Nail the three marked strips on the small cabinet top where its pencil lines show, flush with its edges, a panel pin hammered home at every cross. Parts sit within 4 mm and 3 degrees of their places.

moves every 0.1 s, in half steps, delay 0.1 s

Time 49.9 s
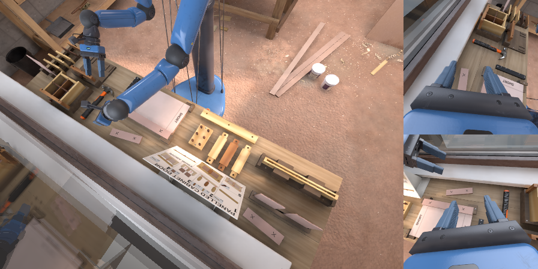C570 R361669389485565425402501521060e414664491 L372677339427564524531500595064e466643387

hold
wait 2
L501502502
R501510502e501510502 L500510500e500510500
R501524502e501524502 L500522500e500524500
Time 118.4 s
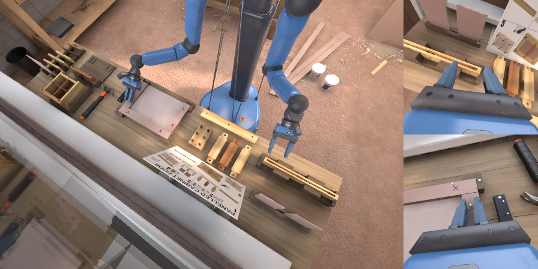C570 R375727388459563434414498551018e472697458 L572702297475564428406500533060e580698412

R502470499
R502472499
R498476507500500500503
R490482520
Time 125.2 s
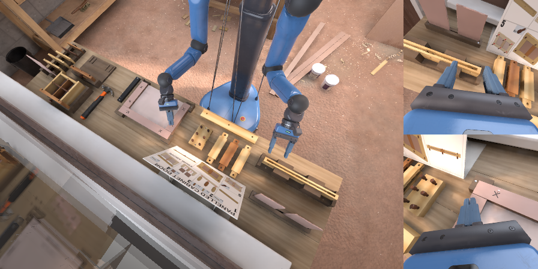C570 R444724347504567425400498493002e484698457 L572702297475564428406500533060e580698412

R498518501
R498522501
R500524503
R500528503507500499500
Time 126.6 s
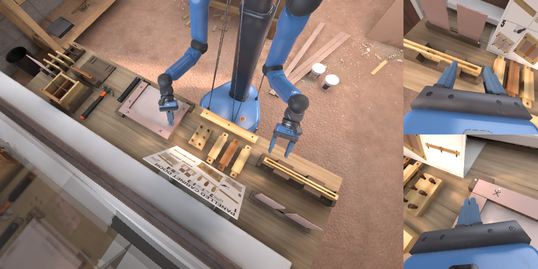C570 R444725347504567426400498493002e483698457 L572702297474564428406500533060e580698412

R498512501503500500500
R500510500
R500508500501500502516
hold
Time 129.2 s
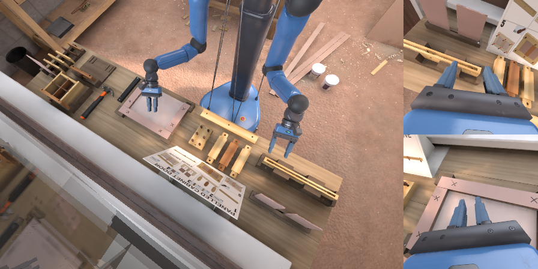C570 R415719366488566426401498515023e482698460 L572702297475564428406500533060e580698412

R414502559500518500503
R414502559500520500500
R413502558500520500500
R412502559502520499500
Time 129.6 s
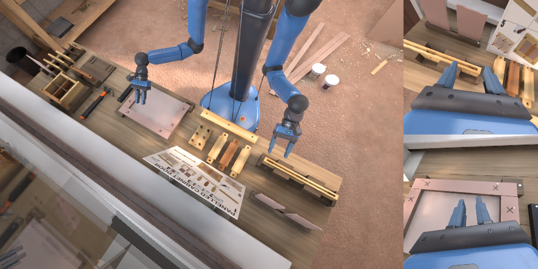C570 R396719380478566428404499529026e478697459 L572702297475564428406500533060e580698412

R413502561502520499503
R414502559500520500500
R414500559500520500500
R419500559500518500500
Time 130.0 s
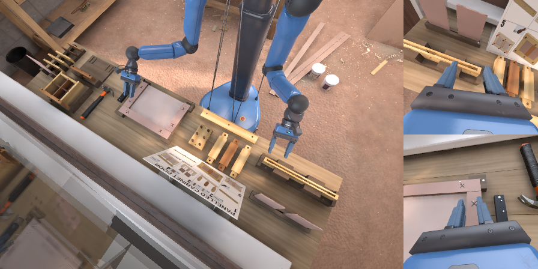C570 R376719393468566432410500543029e470696459 L572702297475564428406500533060e580698412

R427502552500516500500
R447510536500512500500
R469518522501508502500
R487512510
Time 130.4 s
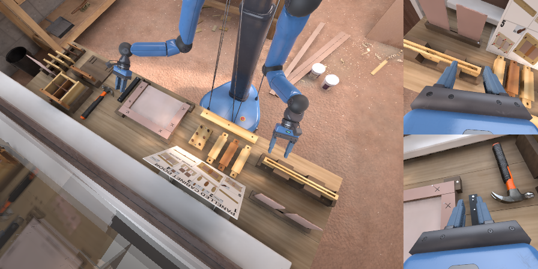C570 R362721403461566436415501552029e462694459 L572702297475564428406500533060e580698412

R498502501
hold
hold
hold
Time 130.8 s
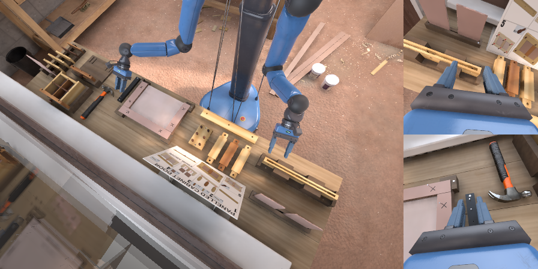C570 R361722404460566437415500553029e462694459 L572702297475564428406500533060e580698412

R500518497499500498489
R502536493
R502536496
R502526499
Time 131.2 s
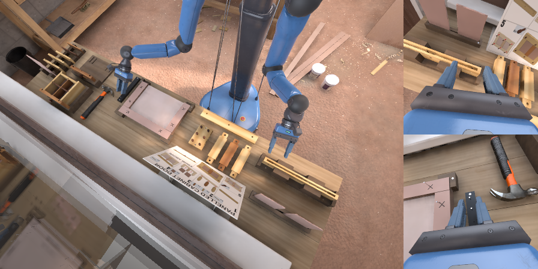C570 R362727403461566436415501553019e462694459 L572702297475564428406500533060e580698412

R500514500
hold
hold
R501498502500500500482
hold
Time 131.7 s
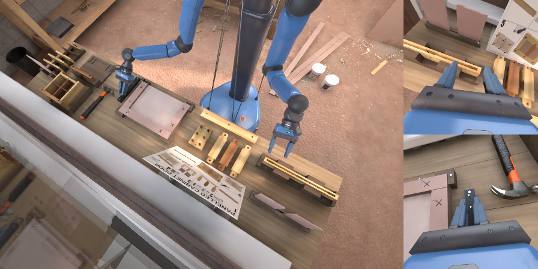C570 R362730403461566436415500553018e462694459 L572702297475564428406500533060e580698412

R500500500
hold
hold
hold
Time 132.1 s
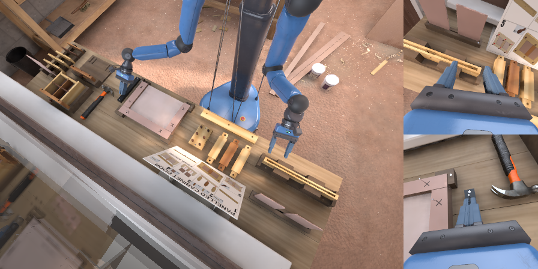C570 R362730403461566436415500553003e462694459 L572702297475564428406500533060e580698412

hold
hold
R500492500
R500484500
R500482500
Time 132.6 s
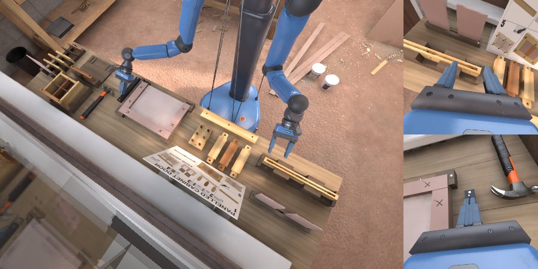C570 R362729403461566436415500553002e462694459 L572702297475564428406500533060e580698412

R501480502
R507470505500496500500
R514462515500490503500
R536468533500476503500
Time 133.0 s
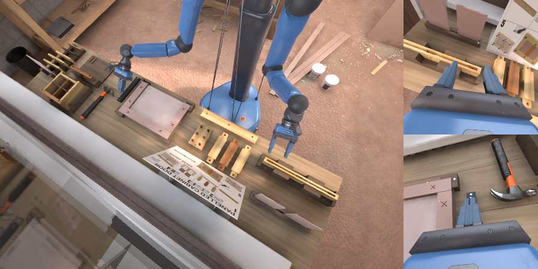C570 R363723404462566435414500551002e462694459 L572702297475564428406500533060e580698412

R554480549498464504500
R549490546498466504500
R535494531498474501500
R518498516498486501500
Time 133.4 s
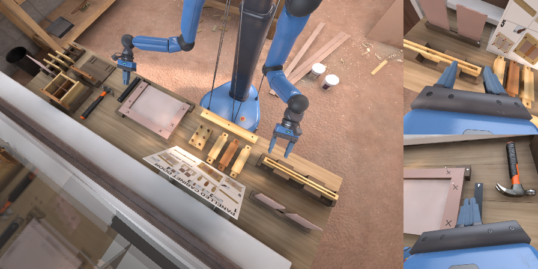C570 R372719413475564428405498530002e465695463 L572702297475564428406500533060e580698412

R505500503
hold
hold
hold
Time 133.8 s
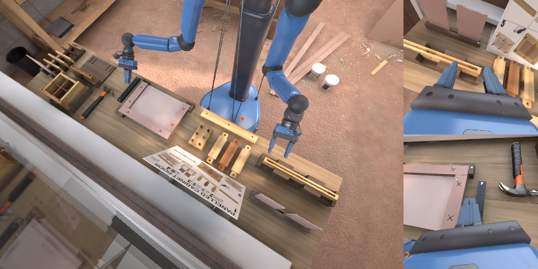C570 R374719414478564426404497527002e465695464 L572702297475564428406500533060e580698412

R524500499
R549502495500500497500
R562506492
R564508491
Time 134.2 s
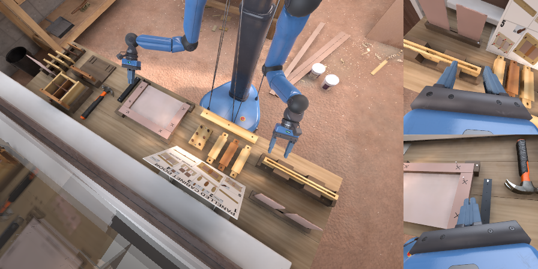C570 R381719413478564427404498527002e470696464 L572702297475564428406500533060e580698412

R549512492
R532514495
R514514499
R503514500
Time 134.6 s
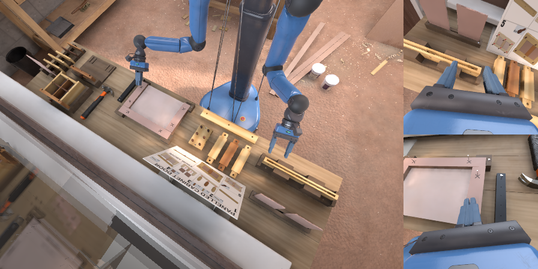C570 R391722412478564426404498527002e481698464 L572702297475564428406500533060e580698412

R500512500
R500510500502500499500
R500508500
R498512501
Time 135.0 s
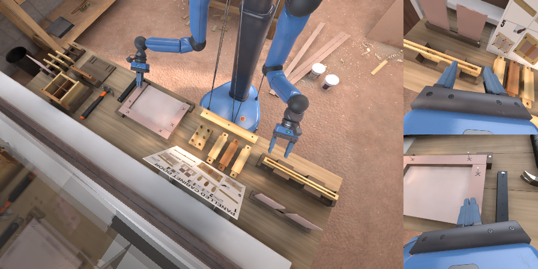C570 R391724412479564426404498527002e481698465 L572702297475564428406500533060e580698412

R498516501503500498500
R498518501
R498522501
R498526501505500496500
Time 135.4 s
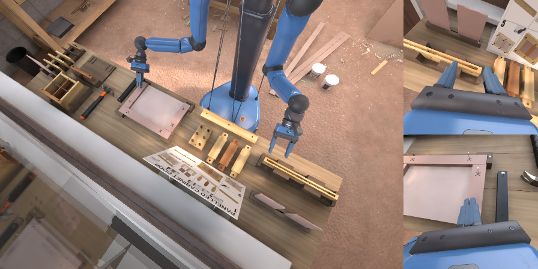C570 R391724412479564426404498526002e481698464 L572702297474564428406500533060e580698412

R498528501
R499528498
R499526498
R498526501
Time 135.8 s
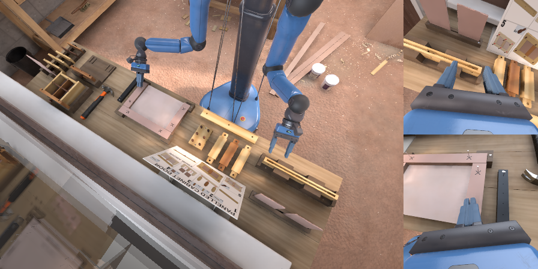C570 R391725412479564426404499526002e481698464 L572702297474564428406500533060e580698412

hold
hold
R499522498
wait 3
R499520498
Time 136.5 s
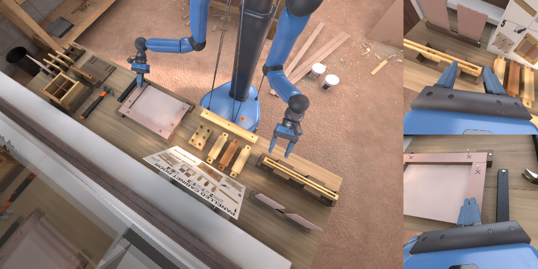C570 R391726412479565427404499526002e481698465 L572702297474564428406500533060e580698412

hold
R499518498
hold
R499516498
R497516500502500499500
R497514500
hold
R499512498
